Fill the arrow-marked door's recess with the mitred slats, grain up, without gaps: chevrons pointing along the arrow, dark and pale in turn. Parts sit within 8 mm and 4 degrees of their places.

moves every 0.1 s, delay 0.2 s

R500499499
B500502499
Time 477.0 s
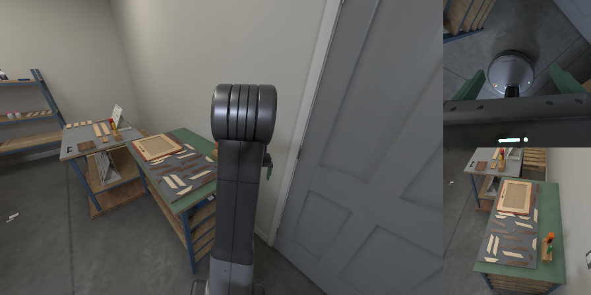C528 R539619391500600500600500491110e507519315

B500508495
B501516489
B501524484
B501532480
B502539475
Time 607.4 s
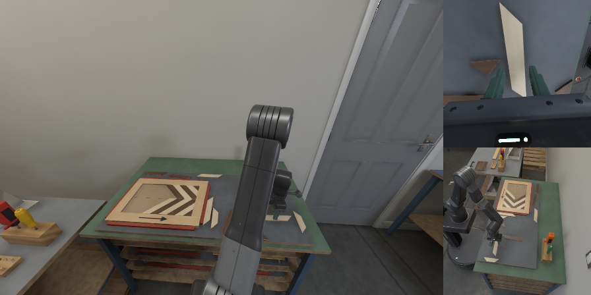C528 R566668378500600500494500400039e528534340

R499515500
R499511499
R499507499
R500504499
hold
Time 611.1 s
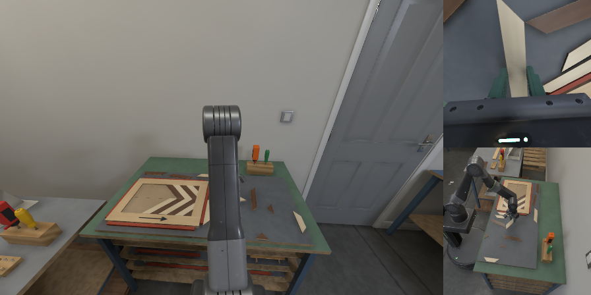C528 R504662413498600502434500425030e494537350

R477504512501508501500
R488502506501504501500
R496500502
hold
hold
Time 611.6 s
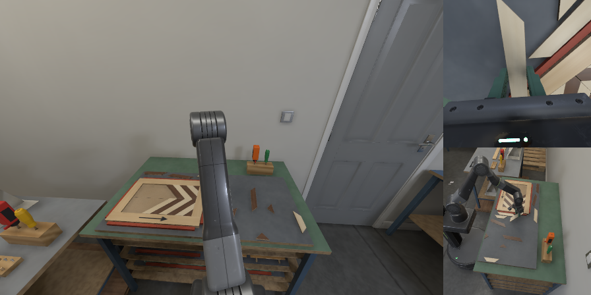C528 R490665421497600503423500436030e488540354

hold
hold
hold
R501499499
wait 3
B500503500
B500510500
B500522500
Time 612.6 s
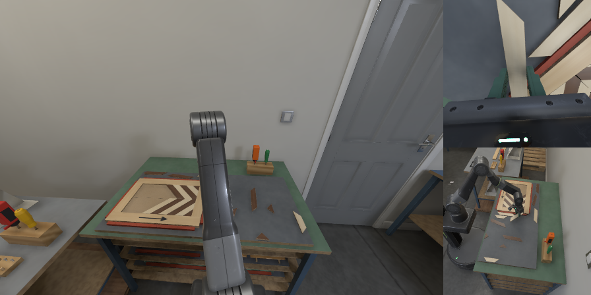C528 R490664421497600503424500435030e488540354

B500534500
B500544500
B501552500
B501559500
B501564500
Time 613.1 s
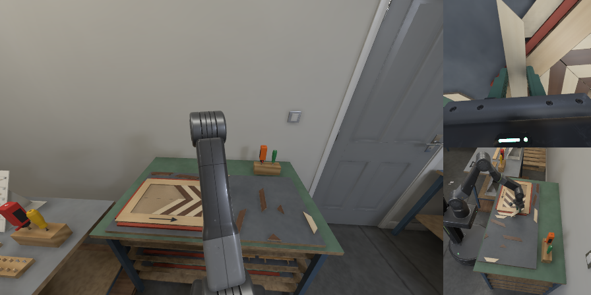C528 R490664421497600503424500435030e491540353

B500566500
B500566500
R501499499 B500564500
B501559500
B501553500
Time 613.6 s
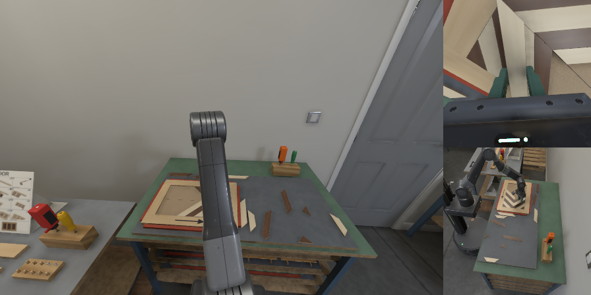C528 R491664421497600503424500435030e492540353

B500546500
B500536500
B500525500
B500513500
hold
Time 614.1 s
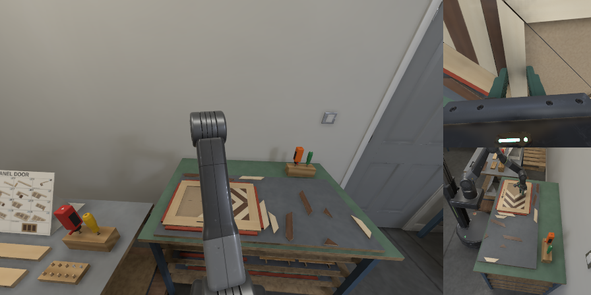C528 R491665421497600503424500435030e490540353

hold
hold
hold
R499505500
R498509501
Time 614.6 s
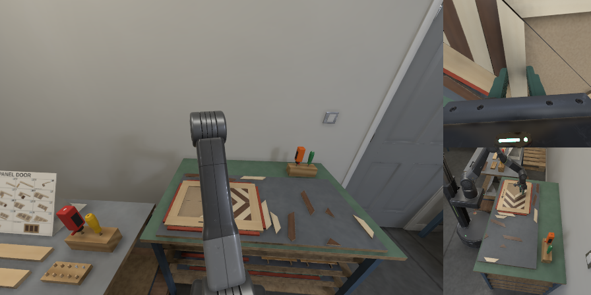C528 R491665421497600503424500435030e488540354

R498509500
R499507499
R501507499
R501507499
R503504498
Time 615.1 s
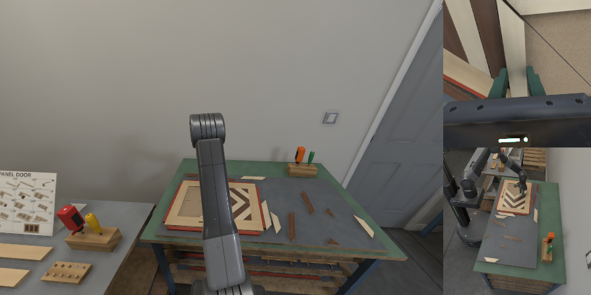C528 R490669422497600503424500435030e488543356

R506501496
R506499496
R504499497
R502500499499500499500
R501501499498500498500
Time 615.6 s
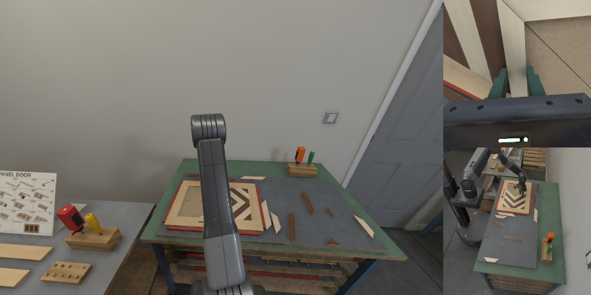C528 R492671421497600503424500435030e489543357

R501502499498500498500
R501501499498500498500
hold
hold
hold
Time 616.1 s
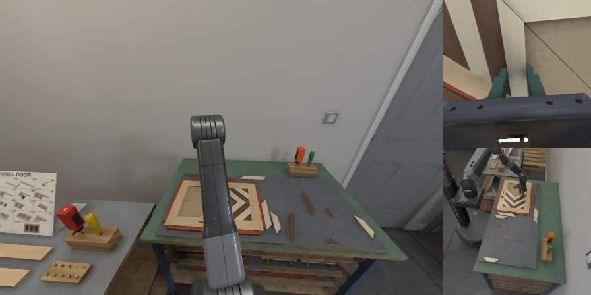C528 R492671421500600500424500435030e488544358

R501500499500500500510
R501500499500500500509
hold
hold
hold
R500499499
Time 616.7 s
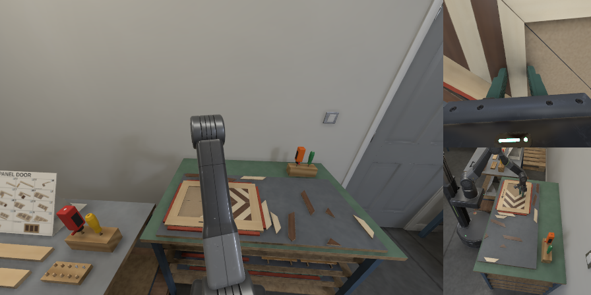C528 R492671421500600500424500435040e488544358

hold
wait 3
R503494508500496500500
R506489521500490500500
R512489539500481500500
R516491555500473500500
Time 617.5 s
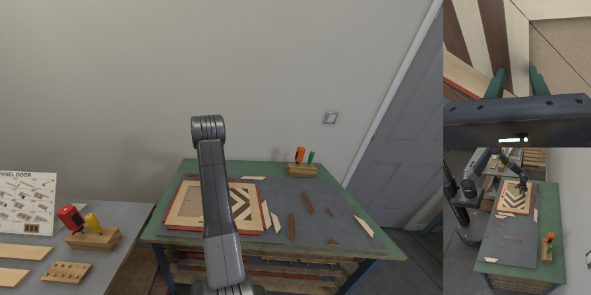C528 R493669425500600500428500430039e489545359

R518496562500470500500
R518499560500470500500
R514501545501477500500
R509501528501486500500
R503500512501493500500
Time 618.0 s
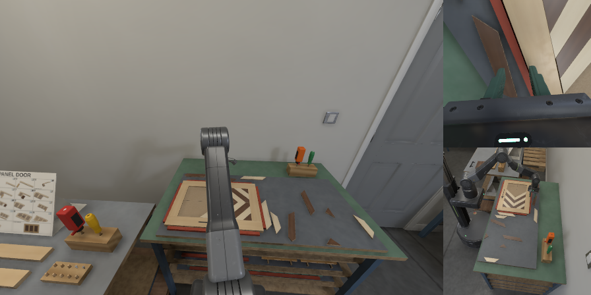C528 R502668454500600499470499405039e493562374

R501499504
hold
hold
R500508499
R499515499
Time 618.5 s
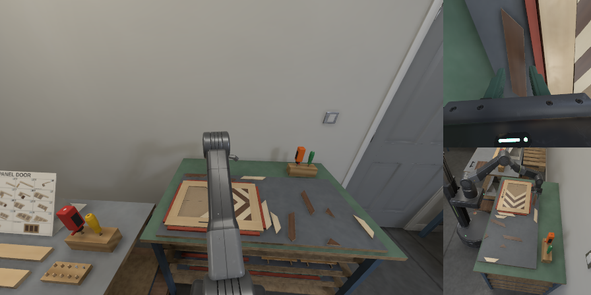C528 R503668458500600500476500403039e494565376

R499516499
R500511499
R500507499
R500504499
hold
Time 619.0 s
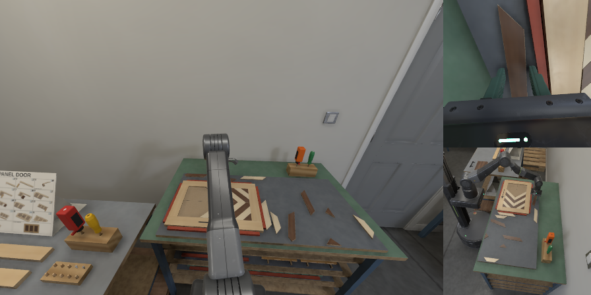C528 R503675458500600500476500403039e494569378

hold
hold
R501499499500500500461
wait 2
R500499499
hold
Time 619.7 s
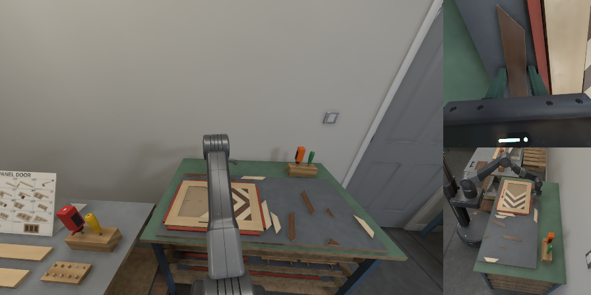C528 R503675458500600500476500403030e494569378

hold
R500494499
R500486499
R497480494500502500500
R493479485500506500500
R486482473500512500500
R478487461500518500500
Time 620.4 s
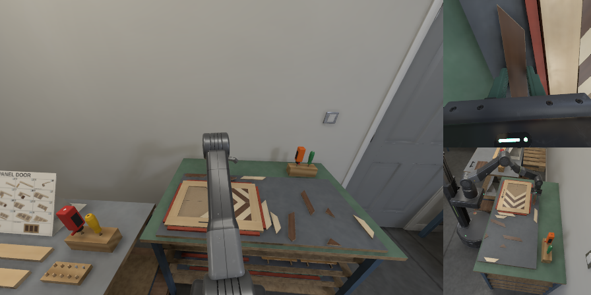C528 R502668455500600500472500404030e493563374

R473494452500522500500
R470499446500525500500
R472503447500524500500
R475505454499521500500
R481505465499517500500
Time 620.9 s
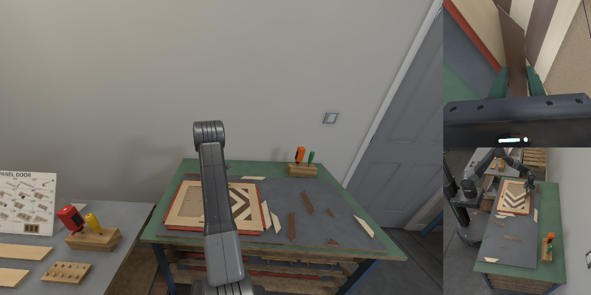C528 R487666431500600501437501422030e486547360

R487503476500512500500
R493501486500506501500
R498500494
hold
R501499500500500500500
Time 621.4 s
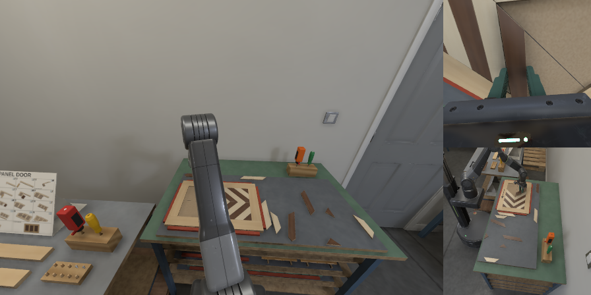C528 R481668420500600500424500436030e482543355

hold
R501501499
R501506499
R501508500
R500507500
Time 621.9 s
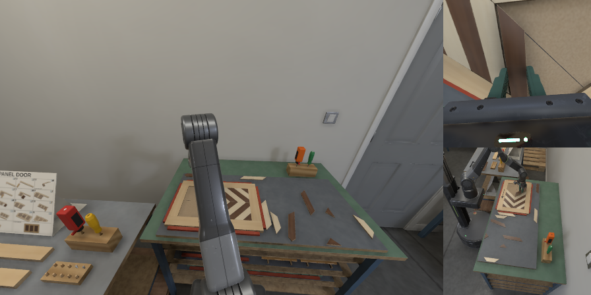C528 R481668420500600500424500436030e482543355

R501504500
R504502500
R506500501
R505499501
hold
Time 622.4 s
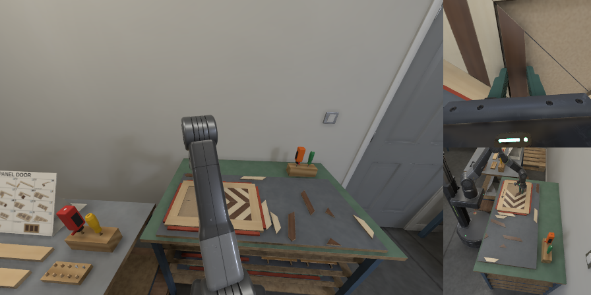C528 R482671420500600500424500436030e482545357

R501499500
hold
hold
R501499500501500500510
R501499500501500500509
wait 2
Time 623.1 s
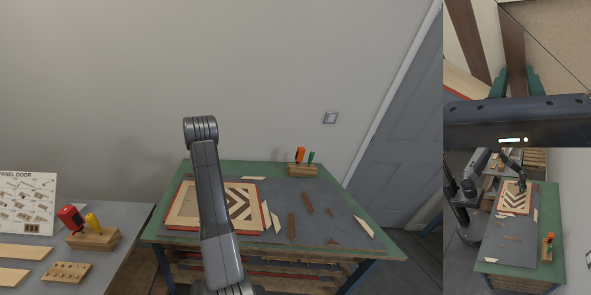C528 R482671420500600500424500436030e483545357

hold
hold
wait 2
R507494498500497500500
R516488498500493500500
R531486496500487500500
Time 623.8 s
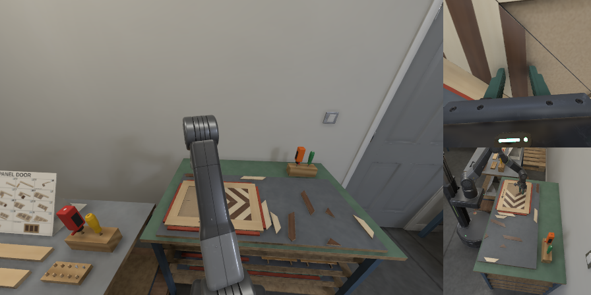C528 R484671420500600500425500434039e483544357

R543487495500480500500
R555490494500475500500
R563493493500471500500
R567496493500469499500
R568499492500469499500
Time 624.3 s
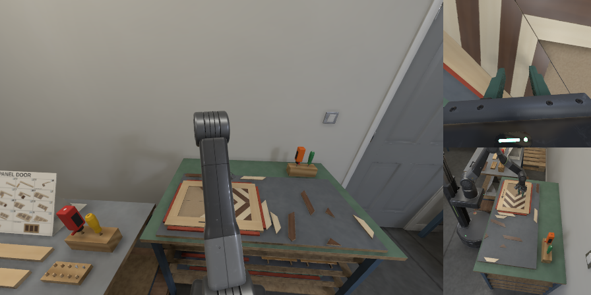C528 R504665418500600500450500414039e497540354

R567500492500469499500
R567500493500469500500
R567499493500468500500
R567499493500468499500
R567499492500469499500
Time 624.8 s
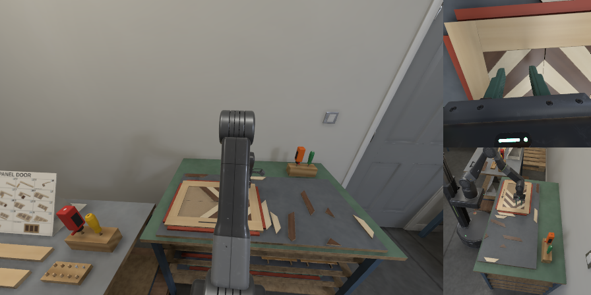C528 R540665414499600500505500400039e516541354

R566500493500469499500
R566500493500469499500
R566499493500469499500
R566499492500469499500
R566499493500469499500
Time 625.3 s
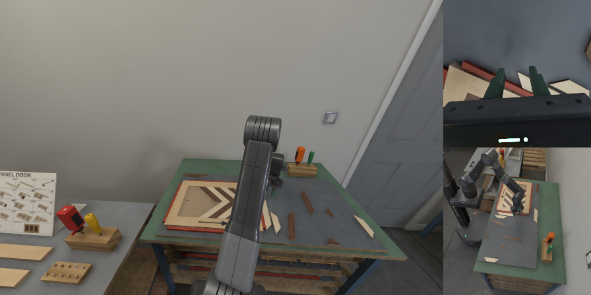C528 R576665410499600500559501420039e535547354

R566501493500469499500
R565503493500469500500
R558505493500472500500
R548505494500477499500
R533503496500484499500
